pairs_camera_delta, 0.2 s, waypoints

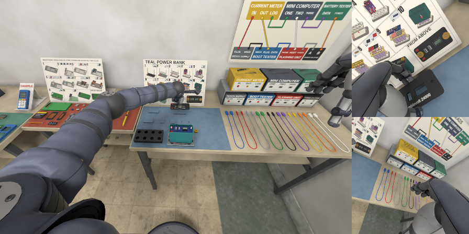R 316 -32 286, 0 70 71, 34 -67 66, 96, tips 15 -12 123, 21 106 124, 4 106 125, -13 107 122, -28 104 102. L 26 -73 847, 0 70 72, -4 71 -70, 52, tips 15 -13 124, 23 -80 125, 6 -80 125, -10 -41 57, -22 -41 52. Base. Camera 621, 0 -70 -71

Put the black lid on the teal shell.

R: position x=+0 y=+0 z=-1 | L: position x=-1 y=-4 z=-50 rotation rx=-0.2 ry=+0.0 rz=+0.1 grip=-15 thumb thumb_x=+0 thumb_y=-12 thumb_z=-1 index index_x=+0 index_y=+6 index_z=-1 middle middle_x=+0 middle_y=+6 middle_z=-1 ring ring_x=+0 ring_y=+0 ring_z=-1 little little_x=+0 little_y=+0 little_z=+0 | base forward=+0 left=+0 turn_left=+0.0
